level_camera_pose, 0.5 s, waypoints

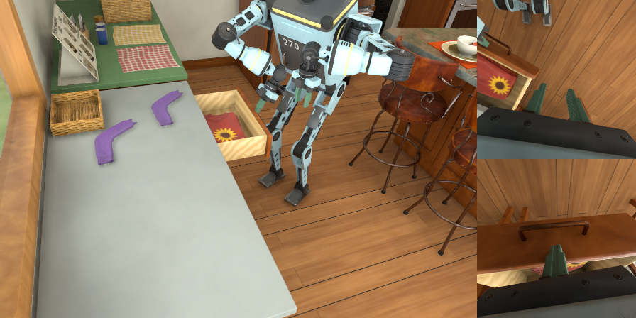R 148 985 1515, -43 87 -25, 49 0 -87, 0. L 302 771 1267, 1 100 0, 61 0 -79, 40. Base. Camera 1741, 4 65 76, 100 -5 0
R537746629457587475549500413000 L575693567501600500561500421040 B500500500

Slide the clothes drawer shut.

R523746625448581473546501411000 L575693567500600500561500420040
